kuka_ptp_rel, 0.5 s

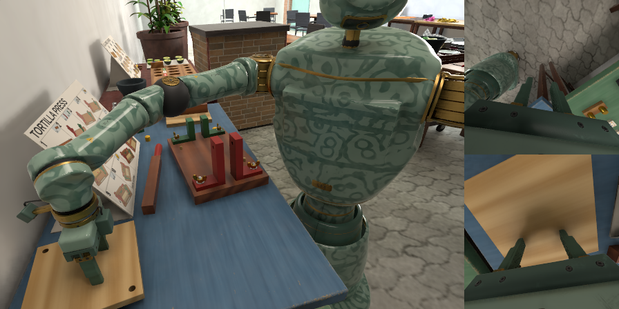R joints 107 19 -110 35 -103 98 25, 698 -269 42, 0 0 -100, -64 -77 0, 70. L joints 117 68 -91 122 141 -120 -1, 441 305 143, 0 0 -100, 99 -11 0, 36. Torso joints 203. Base. Camera 827 153 483, -70 -50 -51, -57 82 -3

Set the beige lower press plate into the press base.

R: PTP_REL {A1 2.11, A2 5.54, A3 0.48, A4 15.95, A5 -1.59, A6 -2.49, A7 11.15}
R: GRIP(69.9)
L: PTP_REL {A1 0.06, A2 0.02, A3 0.01, A4 0.01, A5 0.07, A6 -0.04, A7 0.02}
